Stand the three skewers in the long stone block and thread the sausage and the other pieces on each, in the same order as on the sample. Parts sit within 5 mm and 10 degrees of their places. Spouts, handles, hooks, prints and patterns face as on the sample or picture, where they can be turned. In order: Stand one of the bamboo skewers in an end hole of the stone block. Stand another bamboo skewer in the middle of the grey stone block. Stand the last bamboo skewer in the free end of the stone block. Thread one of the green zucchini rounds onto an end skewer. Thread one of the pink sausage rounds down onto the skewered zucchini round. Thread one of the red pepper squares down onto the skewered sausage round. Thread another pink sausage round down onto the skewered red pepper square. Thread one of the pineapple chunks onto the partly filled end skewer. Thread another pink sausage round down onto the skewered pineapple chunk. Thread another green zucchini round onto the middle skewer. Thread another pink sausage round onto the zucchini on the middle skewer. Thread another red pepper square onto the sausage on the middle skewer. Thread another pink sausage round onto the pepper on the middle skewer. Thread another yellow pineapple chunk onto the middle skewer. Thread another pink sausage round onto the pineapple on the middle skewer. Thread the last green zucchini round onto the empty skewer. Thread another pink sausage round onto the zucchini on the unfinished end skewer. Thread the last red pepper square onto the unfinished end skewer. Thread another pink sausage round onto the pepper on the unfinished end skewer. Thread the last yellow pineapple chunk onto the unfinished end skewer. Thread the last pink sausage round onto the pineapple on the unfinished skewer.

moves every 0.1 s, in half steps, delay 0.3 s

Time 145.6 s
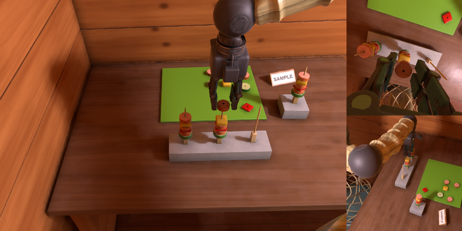C546 R530624387500600500600500501039e646533385

hold
R499500497
hold
hold
hold
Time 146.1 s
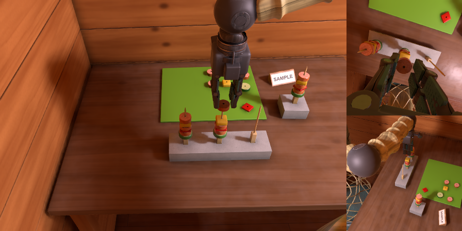C546 R531624387500600500600500501016e646533385

hold
R498520499
R500542500
R500554500
R500556500
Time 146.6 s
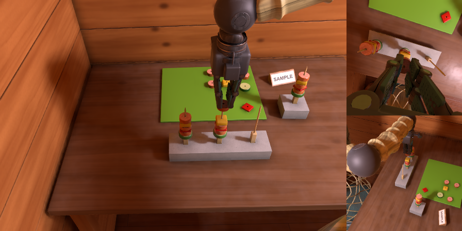C546 R530626386500600500600500501016e646533386

R500544500
R500530500
R500516500
hold
hold
